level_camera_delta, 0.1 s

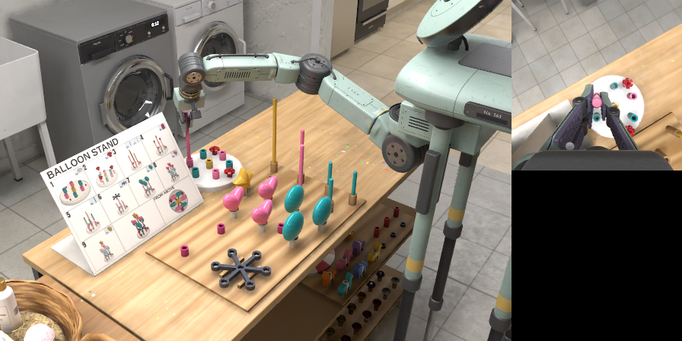R -221 880 1648, -16 91 39, 93 0 37, 10. Base. Camera 1068, 0 54 84, 100 1 0

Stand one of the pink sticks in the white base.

R500510500500500500490 B500500500
